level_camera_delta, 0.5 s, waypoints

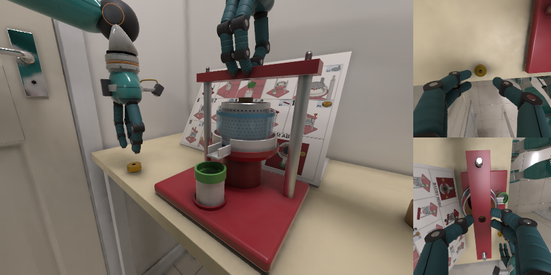R 65 -44 277, -4 100 -6, -67 -8 -74, 26, tips 0 -22 144, 12 21 146, -12 21 146. L -167 104 340, -1 100 -1, 65 -1 -76, 37, tips 0 28 145, 12 -27 146, -12 -27 146. Base. Head 34 15. Camera 174, 0 26 97, 100 0 0

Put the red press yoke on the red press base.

R500493500500500500505t500497500i500503500m500503500 L498547501501500500491t500496500i500504500m500504500 B500500500 E499500
